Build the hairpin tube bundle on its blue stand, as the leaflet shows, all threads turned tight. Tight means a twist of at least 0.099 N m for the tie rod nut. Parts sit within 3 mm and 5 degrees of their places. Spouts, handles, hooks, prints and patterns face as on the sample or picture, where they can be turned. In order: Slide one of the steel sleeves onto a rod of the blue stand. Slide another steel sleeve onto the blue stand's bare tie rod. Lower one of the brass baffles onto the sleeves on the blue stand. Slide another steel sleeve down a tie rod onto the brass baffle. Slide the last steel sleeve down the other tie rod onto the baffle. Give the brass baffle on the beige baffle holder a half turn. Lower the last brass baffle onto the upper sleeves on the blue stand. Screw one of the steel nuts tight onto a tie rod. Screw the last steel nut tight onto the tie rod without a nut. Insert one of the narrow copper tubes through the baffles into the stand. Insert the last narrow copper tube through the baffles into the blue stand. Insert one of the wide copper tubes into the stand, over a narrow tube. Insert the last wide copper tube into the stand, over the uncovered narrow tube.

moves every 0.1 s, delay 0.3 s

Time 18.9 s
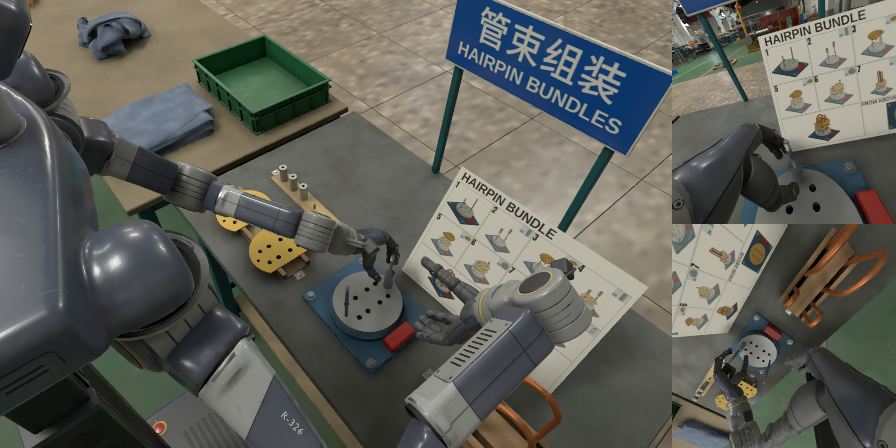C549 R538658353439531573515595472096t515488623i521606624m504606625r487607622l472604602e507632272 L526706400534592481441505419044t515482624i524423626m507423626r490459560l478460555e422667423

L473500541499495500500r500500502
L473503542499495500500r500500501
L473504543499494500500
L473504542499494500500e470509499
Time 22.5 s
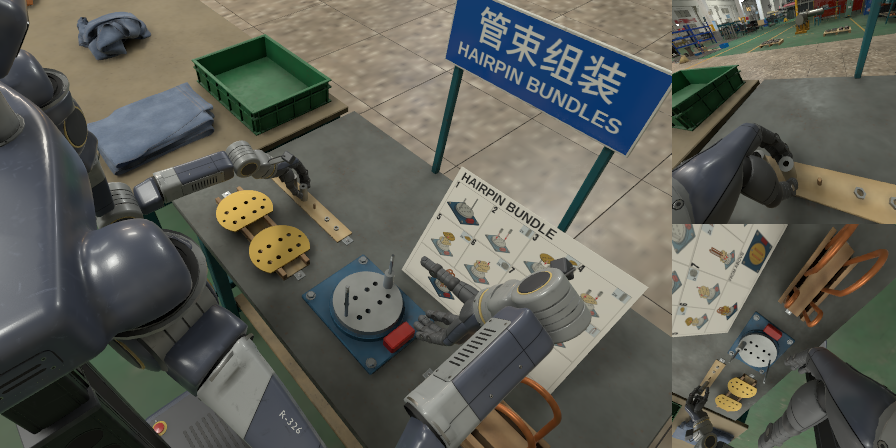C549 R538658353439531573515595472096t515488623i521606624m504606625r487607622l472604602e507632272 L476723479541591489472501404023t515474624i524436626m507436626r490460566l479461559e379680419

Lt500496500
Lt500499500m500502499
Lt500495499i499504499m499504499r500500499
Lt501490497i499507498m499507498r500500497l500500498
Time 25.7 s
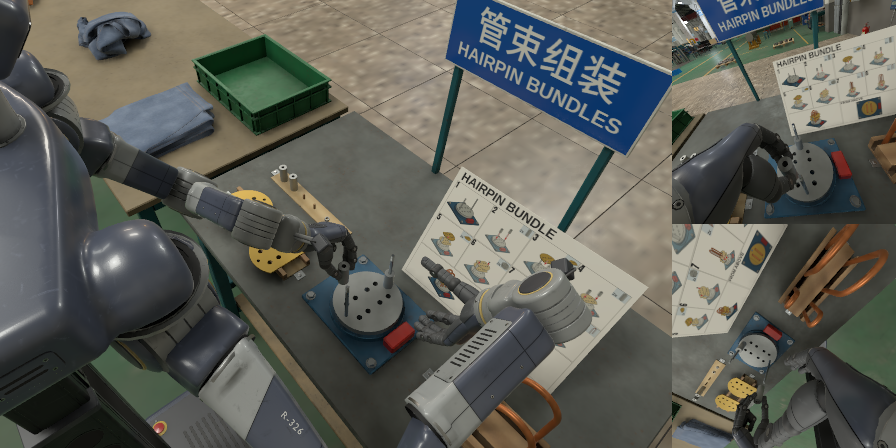C549 R538658353439531573515595472096t515488623i521606624m504606625r487607622l472604602e507632272 L504682380530593481442502419016t515468624i524438625m506437626r489457556l478458551e423668419

hold
L498499500500501500500
hold
hold
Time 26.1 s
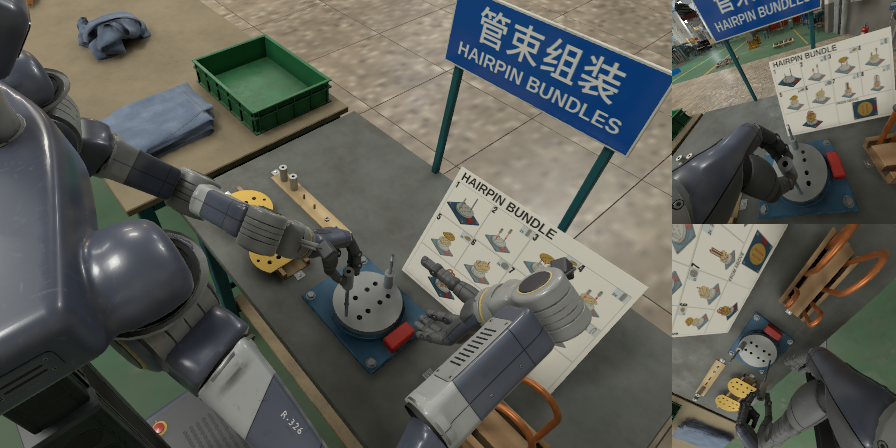C549 R538658353439531573515595472096t515488623i521606624m504606625r487607622l472604602e507632272 L505682378530593481442502419016t515468624i524438625m506437626r489457556l478458551e424667418

hold
hold
L498499501
hold
L498499501
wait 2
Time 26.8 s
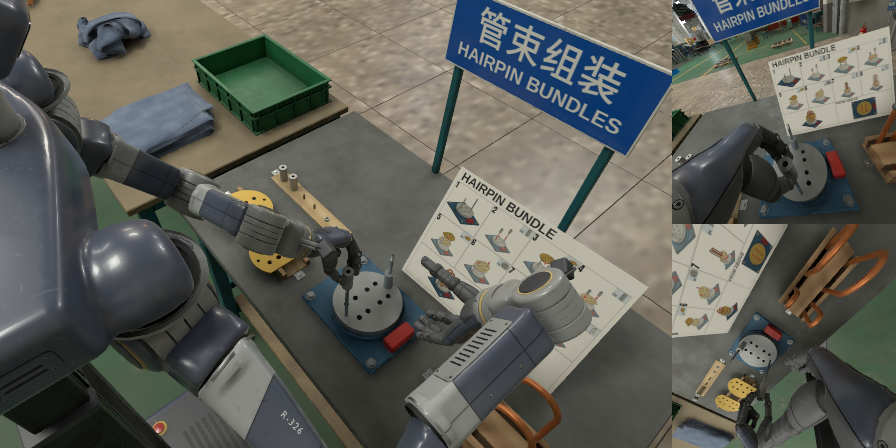C549 R538658353439531573515595472096t515488623i521606624m504606625r487607622l472604602e507632272 L505682378530593480441502419016t515468624i524438625m506437626r489457556l478458551e424667419

L498501501500500499500
L498503501
L498504500499500499500
L499505500
L498505501
L498503501
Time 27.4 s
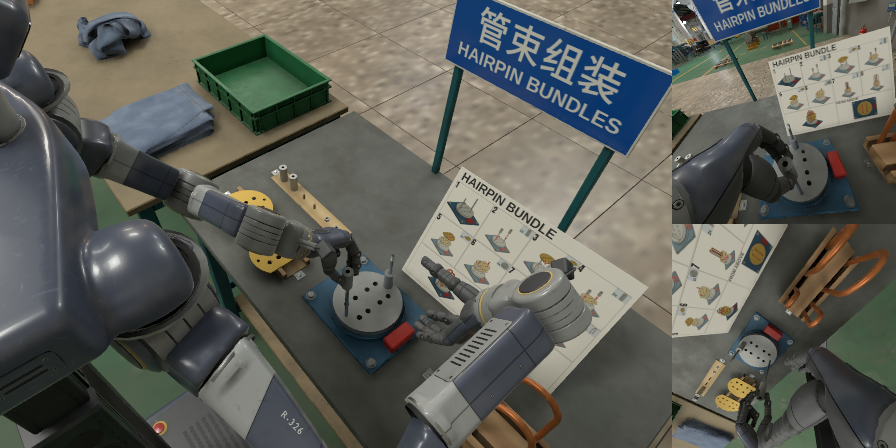C549 R538658353439531573515595472096t515488623i521606624m504606625r487607622l472604602e507632272 L505683379531593480441502419016t515468624i524438625m506437626r489457556l478458551e423668419

L499501500
hold
hold
hold
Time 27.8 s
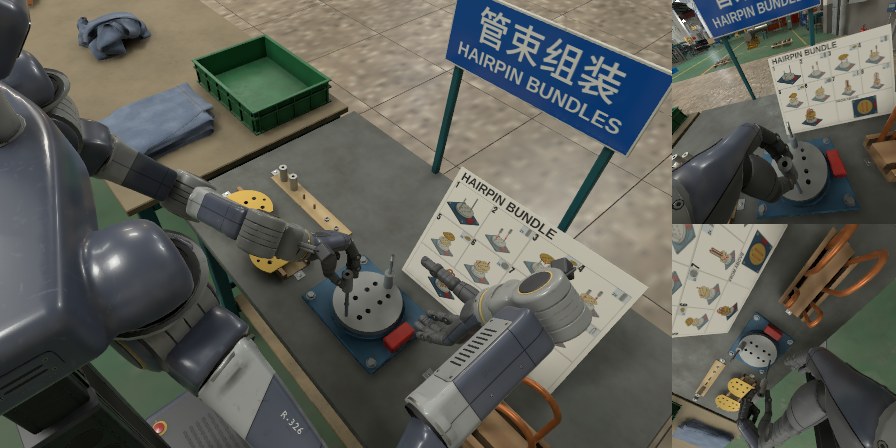C549 R538658353439531573515595472096t515488623i521606624m504606625r487607622l472604602e507632272 L505685379531593480441502419016t515468624i524438625m506437626r489457556l478458551e421669419

L498508500e498501502
L498519500e494503501
L498528500
L498533500501500500500
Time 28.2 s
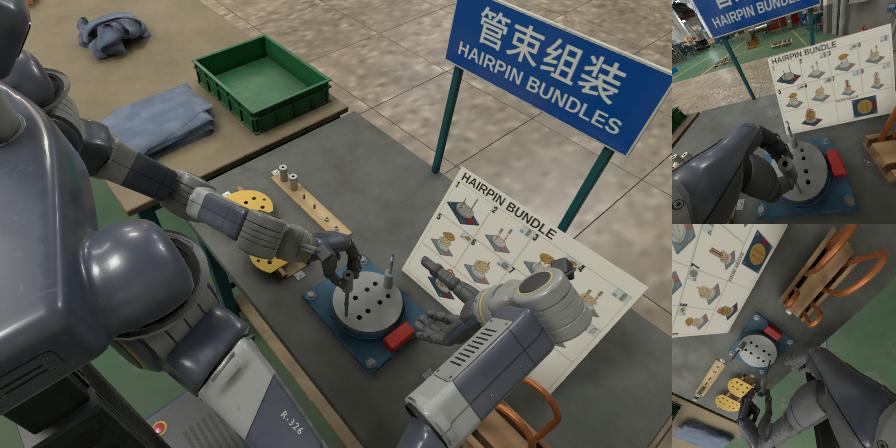C549 R538658353439531573515595472096t515488623i521606624m504606625r487607622l472604602e507632272 L505686379531593480441502419016t515468624i524438625m506437626r489457556l478458551e421669419

L499535500
L499533500500500501500
L499528500
L499521500e498502500
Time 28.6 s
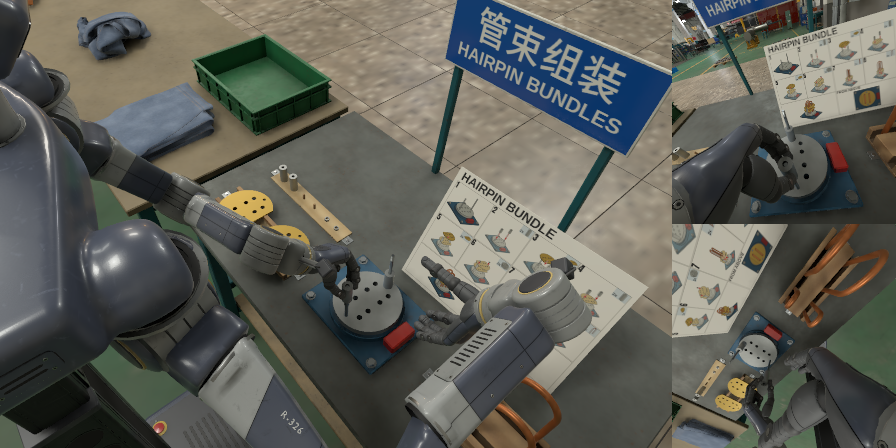C549 R538658353439531573515595472096t515488623i521606624m504606625r487607622l472604602e507632272 L505697379531593480441502419016t515468624i524438625m506437626r489457556l478458551e417672418

L498515500e499500501
L498509501t501487496i498508497
L498505501
hold
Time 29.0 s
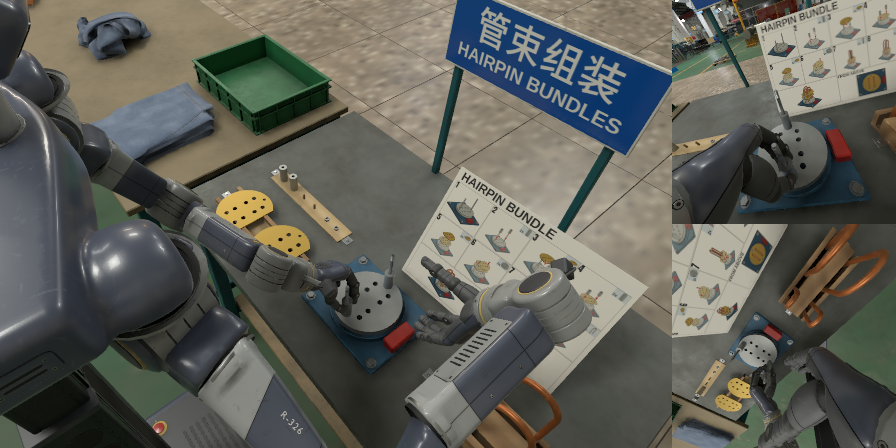C549 R538658353439531573515595472096t515488623i521606624m504606625r487607622l472604602e507632272 L505710378530593480441502419016t515468624i524438625m506437626r489457556l478458551e413674417

hold
hold
hold
Rt500497499i500504498m500502499
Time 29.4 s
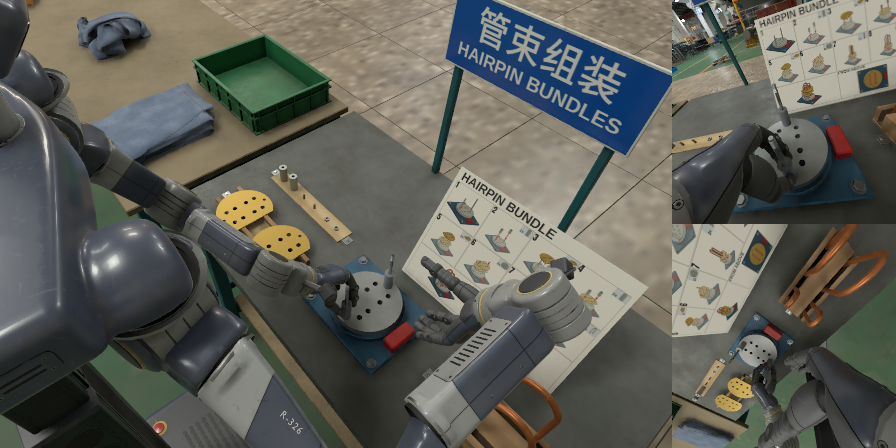C549 R538658353439531573515595472096t515488623i521606624m504606625r487607622l472604602e507632272 L505713379530593480441502419016t515468624i523438625m506438625r489457556l478458551e413674417

Rt500489495i500512494m500508496r500505498l500502499
Rt500482490i500521487m500512492r500511494l499507495
Rt500481487i500521485m500519486r500519487l498515488
Rt501487488m500513490l498516485
Rt503493493i500507492m500510492l499511489
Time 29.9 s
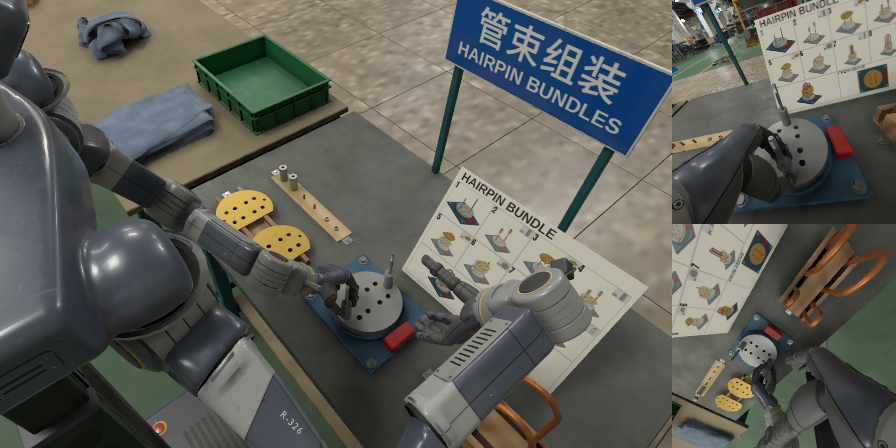C549 R538658353439531573515595472096t515480620i521611622m504612623r487610620l472606601e507632272 L505713379530593480441502419016t515468624i523438625m506438625r489457556l478458551e413674417

Rt500497497i500503496m500505496r500507494
Rt499499498l500504496
R497499502t498500499r500503497 Lt500490497i499506498m500504498
R489501510l499504496 Lt500497499i500502499m500501499
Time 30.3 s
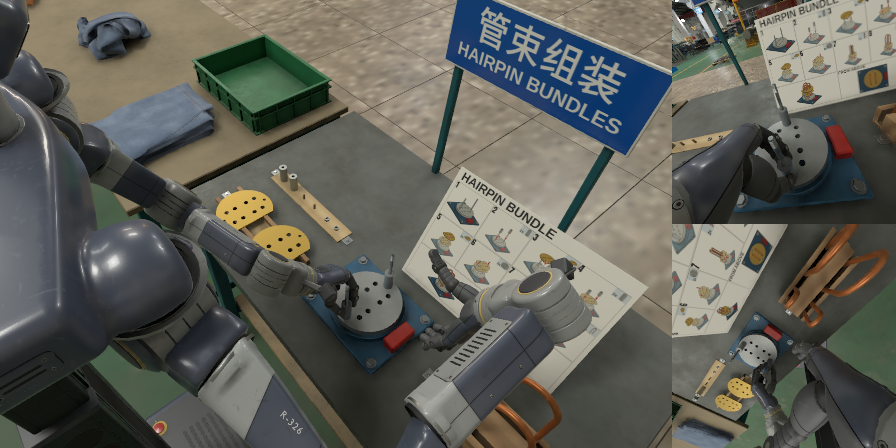C549 R538658353439531573515595472096t517464607i521629608m504628610r487627608l471620590e507632272 L505713379530593480441502419016t515468624i523438625m506438625r489457556l478458551e413674417

R480503519l499504496e501504503 L498499500t500501500i500499500m500499500
R471504528e501506505 Lt500502500i500498500m500498500
R465505535e502509509 L498498500t500503500i500497500m500497500
R463506538e503511512 Lt500504500i500496500m500496500
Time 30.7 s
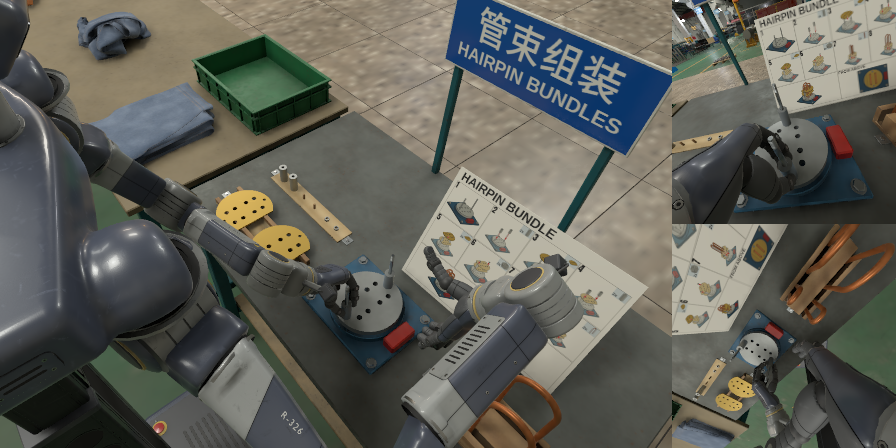C549 R535658356439531573515595472096t515464606i521630607m504630608r487631604l470623586e507633272 L505713379530593480441502419017t515469624i523437625m506437625r489457556l478458551e413674417

R463506538500500501500e505510514 L498496501t500512500i500488500m500488500r500500503l501502504
R463506537 L495486503t500514500i500487501m500487500r500501504l500501503
R463506537 L491475506r500502507l501502505
R463506538 L485467511498498501500r500501504l500500503
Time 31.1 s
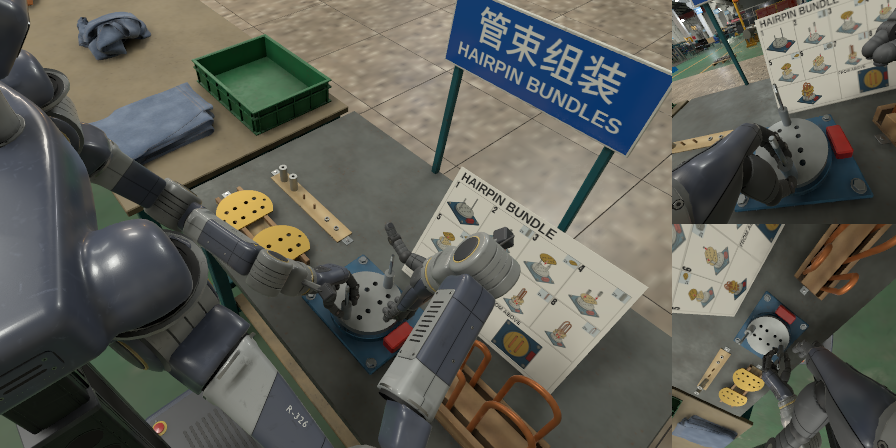C549 R520661371439531573514595472096t515464606i521630607m504630608r487631604l470624585e508636276 L505712379530593480441502419026t515473624i523433625m506433625r489457556l478458551e413674417

R462507538e510505525 L481466517495496502500r500499503l500500503
R463509537e510504527 L481477521490493502500r500500502l500500502
R465513536e508506529 L482490524487491503500r500500502
R467519535e505509530 L482497526485490504500l501500501
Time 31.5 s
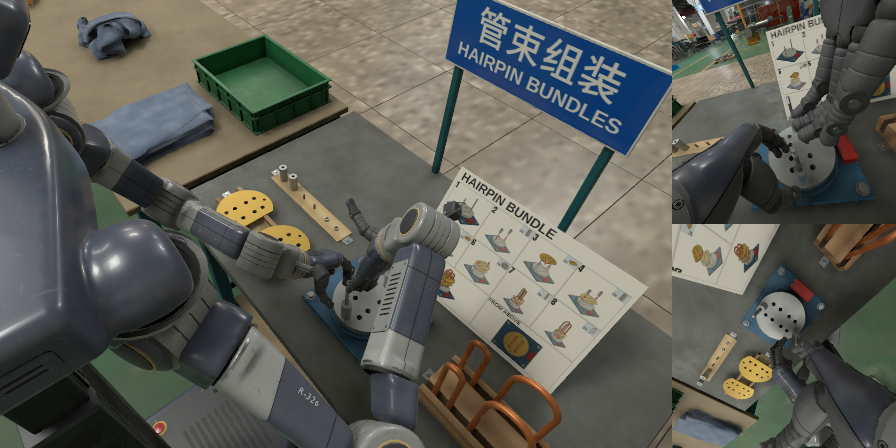C549 R504664388438530573514595472096t515464606i521630607m504630608r487631604l470624585e511641284 L500701382530593479443499418050t515485624i523421626m506421625r490459563l478460556e410675418

R469525533 L483499525485489504500r500500501l501500501
R472531531 L483500524485490504500r500501501
R473535530 L484498524485490504500
R472539529l499501498e493516528 L485495525485489504500t509501501r500501501l500500501
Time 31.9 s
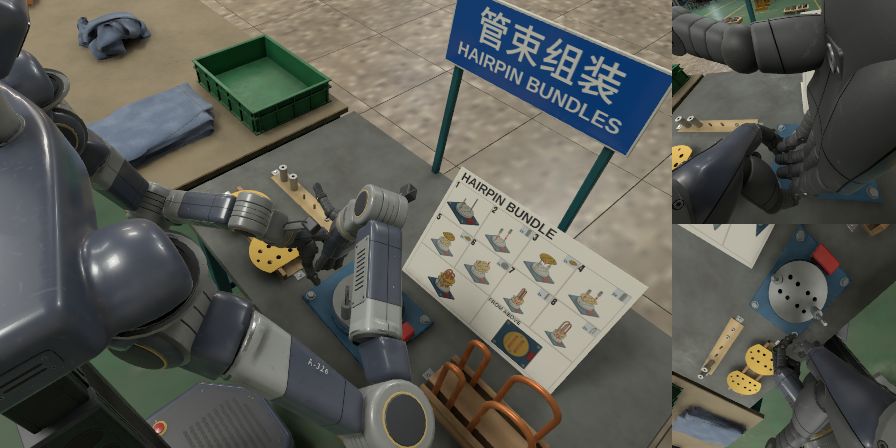C549 R490671404438530573514595472096t515464606i521630607m504630608r487631604l470624585e514643297 L493697392529589464455480413050t515486624i523421626m506421625r490459565l478460558e401678418

R471540528e491516526 L485496527485489504500t513497502
R472541526l499502498 L487492526485490502500t512496501
R472541523i503509495l498503496 L488488525486490502500t514495501i500508499m504514498
R475536517i505514492 L489485525487490501500t515494500i500514499m506522497
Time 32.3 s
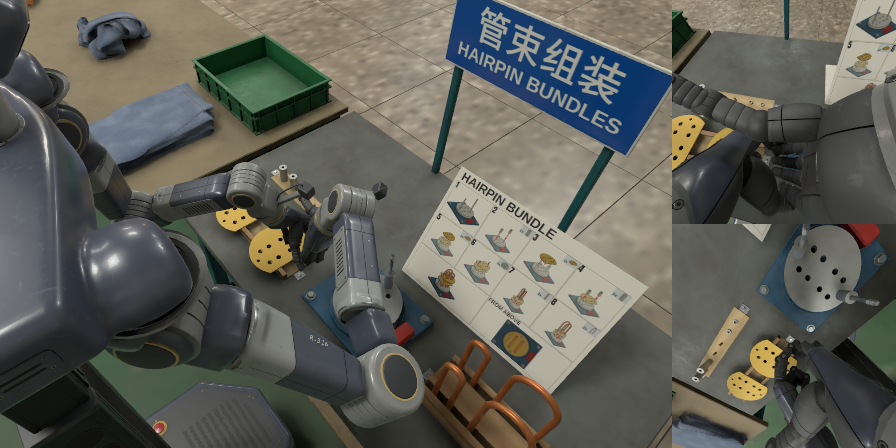C549 R480685417438532572516594471096t515464606i519624610m504630608r487631604l470623586e513648310 L484699402529581449472456415060t507489624i524416626m503412627r490460566l478461559e392681414

R480530511i508520489l498503496 L490483526488490500500t517493500i499520499m507530497
R485524503504501504500i511524488 L490482528488490500500t520492500i498523499m508535496
Ri513528486 L489482530488489501500t522490500i497524498m507539494e503497515
R494516496i514538480 L487486530488489503500t523489500i496521498m506542492e502497516
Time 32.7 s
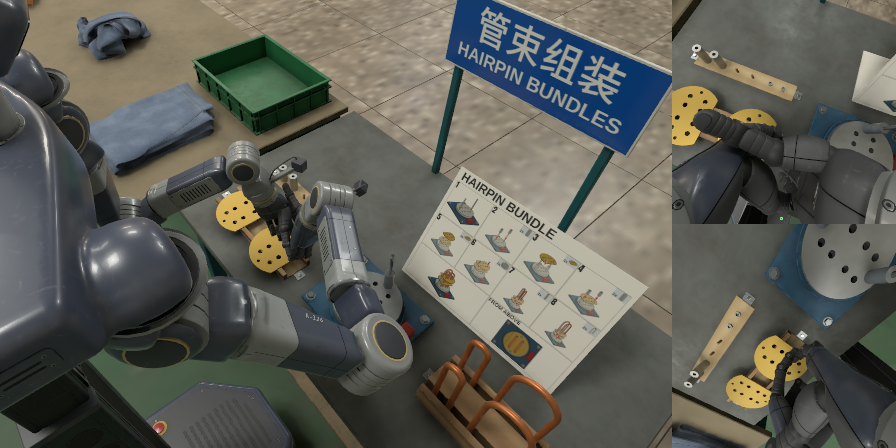C549 R473695427439535571517593468096t515464606i513612614m504630608r487631604l470625584e511651322 L476701412533569436489435425073t506490624i526407625m500398626r490460566l478461560e387682410

Rl500499502 L485490529488490503500t510494499i497515498m504543490e502497514
Ri510546475l501498502 L484492529488490503500t503498499i500496501m500545488
Rt497501501i498501498 L483501525487490505500t499501500i501489502m499496502
Ri494491508 L483504524486490506500t497503500i501489502m500482507
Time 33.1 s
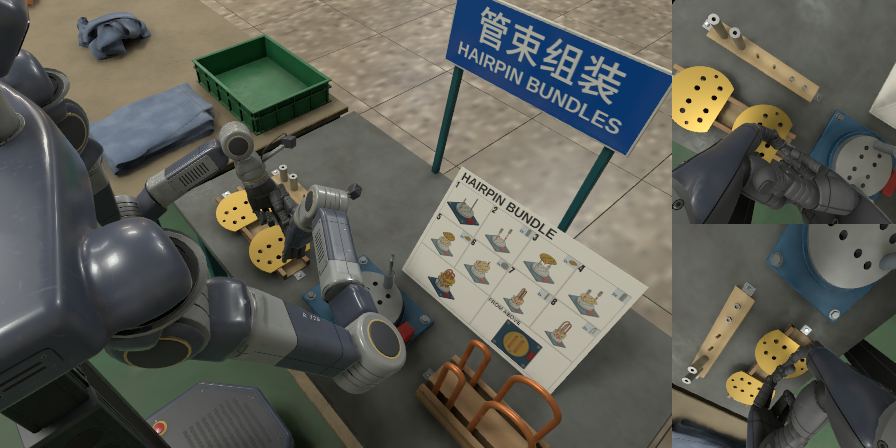C549 R470699428438533571515594469096t517463605i523622613m504630608r487631604l468627581e509653324 L471698422542555428502420440040t527481624i523431623m508420625r490460566l478461560e386682411

Rt499500500i494489509l501499501 L483506523486490505500t491505501m500480507
Rt501500500i497493505l501499502 L484506522486490504500t489505501
L485506519488491504500
Ri499498501l500501500 L488505514491493503500t495502500
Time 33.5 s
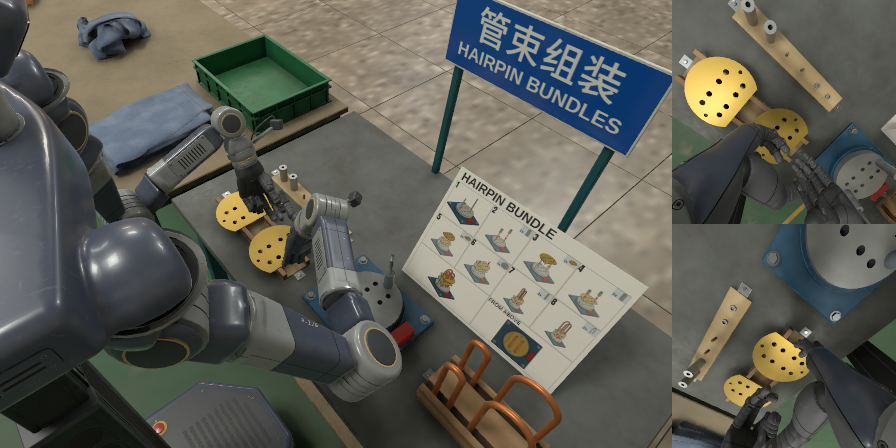C549 R470700427438531572514595471096t514464606i523636603m504630608r487631604l469625583e508656322 L464698434550542424515410460042t526481624i524422625m507428624r490460566l478461560e386681414

L492503509494496502500m500499500
L496501504497498501500
hold
hold
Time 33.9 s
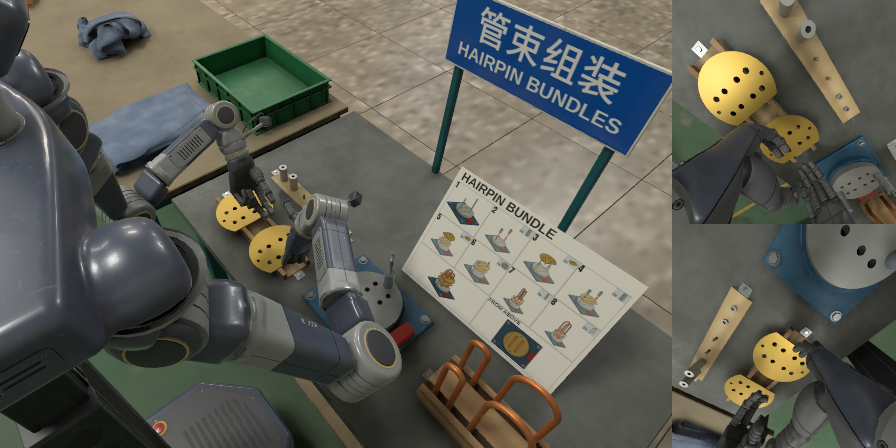C549 R470700428438531572514595472096t515464606i521630607m504630608r487631604l470624585e508656321 L459700441558532425523405478050t515486625i524421625m507421625r490460566l478461560e386680417

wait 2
R500500498 L500500498
L500500497
L500500498
hold
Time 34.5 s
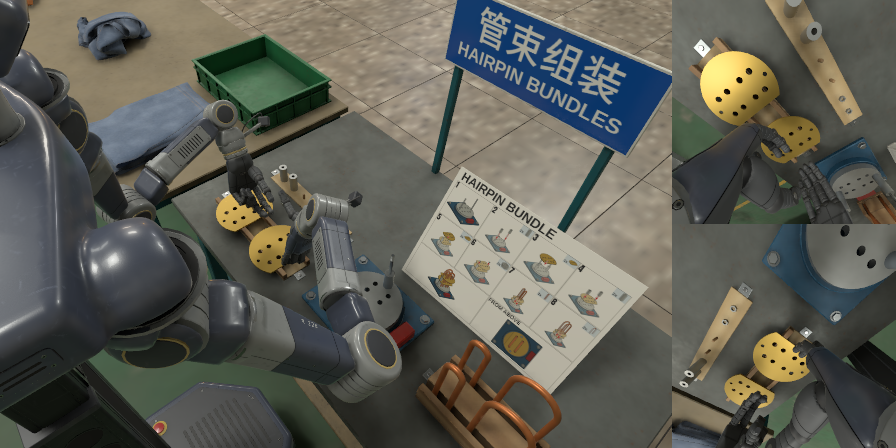C549 R470700427438531572514595472096t515464606i521630607m504630608r487631604l470624585e508656321 L458700442559531425524405480050t515486624i524421625m507421625r490460566l478461560e386680417

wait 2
Lt500504501i500494500m500498500
Lt500519500i500478497m499486499r500499510l500500502
Lt500535494i498462489m499472495r498484536l500497524
Lt498540485i497463485m498458486r496442547l496469544
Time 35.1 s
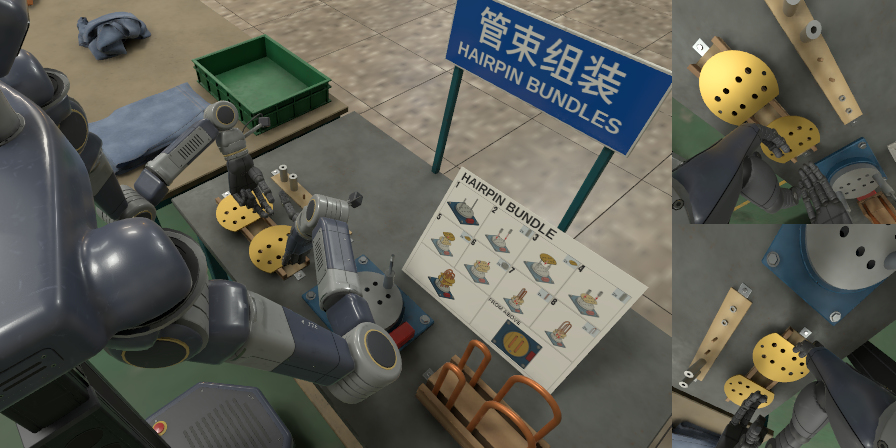C549 R470700427438531572514595472096t515464606i521630607m504630608r487631604l470624585e508656321 L458701442559531425524405480050t515486624i524421625m507421625r490460566l478461560e386680417

Lt500530484m498464484r496414525l491427530
Lt499515488i499486491r500431501l492424501
Lt501506494r502470492l495450479
Lt501503497r501489493l499481484
